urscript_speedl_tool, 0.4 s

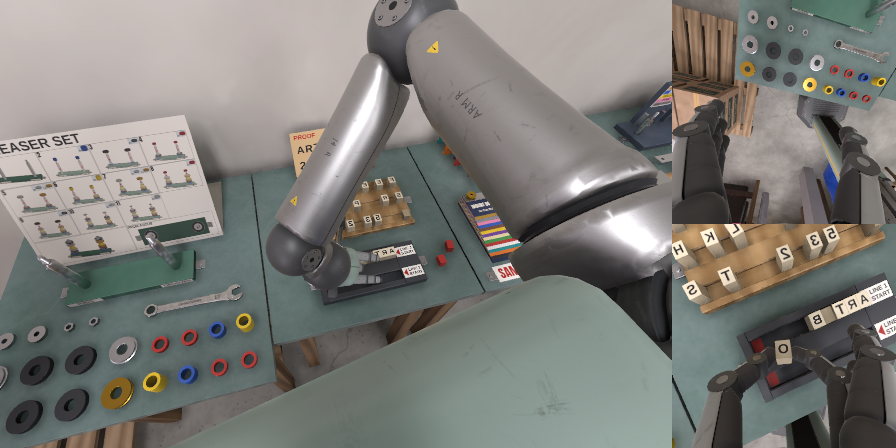R 12 627 305, 12 90 42, 99 -8 -11, 13, tips 0 -16 145, 23 78 145, 0 14 146, -23 84 143. L -522 332 26, 0 100 0, 92 0 39, 126, tips 0 76 145, 23 -74 147, 0 -74 147, -23 -74 147. Base. Head -23 56. Camera 1509, 0 83 56, 100 0 0

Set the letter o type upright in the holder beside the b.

speedl(in_tool([-0.011, -0.002, 0.024, 0.00, 0.00, 0.00]), a=5) # right
rq_move(255) # right
set_thumb([0.000, 0.000, 0.000]) # right
set_index([0.000, 0.000, 0.000]) # right
set_middle([0.000, 0.000, 0.000]) # right
set_ring([0.000, 0.000, 0.000]) # right
speedl(in_tool([0.000, 0.000, 0.000, 0.00, 0.00, 0.00]), a=5) # left
rq_move(0) # left
set_thumb([0.000, 0.000, 0.000]) # left
set_index([0.000, 0.000, 0.000]) # left
set_middle([0.000, 0.000, 0.000]) # left
set_ring([0.000, 0.000, 0.000]) # left
set_base([0.000, 0.000, 0.000])
set_head([0.00, 0.00])
